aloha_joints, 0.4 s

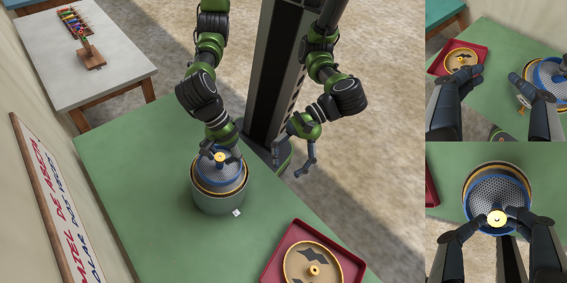R joints -35 36 68 36 -86 117, 560 187 226, 0 0 -100, 18 -98 0, 31, tips 0 -25 144, 12 24 146, -12 24 146. L joints 37 -16 127 55 -84 57, 478 355 254, 74 19 -64, 25 -97 1, 42, tips 0 30 146, 12 -29 147, -12 -29 147. Torso joints 699. Base. Camera 872 429 840, -45 -39 -81, -66 75 0
[0.643, -0.283, 2.223, 0.968, -1.467, 0.990, 0.33, 0.000, 0.030, 0.146, 0.012, -0.029, 0.147, -0.012, -0.029, 0.147, -0.603, 0.636, 1.190, 0.627, -1.507, 2.051, 0.25, 0.000, -0.025, 0.144, 0.012, 0.024, 0.146, -0.012, 0.024, 0.146, 0.699, 0.000, 0.000, 0.000]

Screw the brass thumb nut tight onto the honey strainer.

[0.643, -0.283, 2.223, 0.968, -1.467, 0.990, 0.33, 0.000, 0.030, 0.145, 0.012, -0.030, 0.147, -0.012, -0.030, 0.147, -0.599, 0.645, 1.172, 0.647, -1.528, 2.004, 0.28, 0.000, -0.027, 0.145, 0.012, 0.026, 0.146, -0.012, 0.026, 0.146, 0.699, 0.000, 0.000, 0.000]
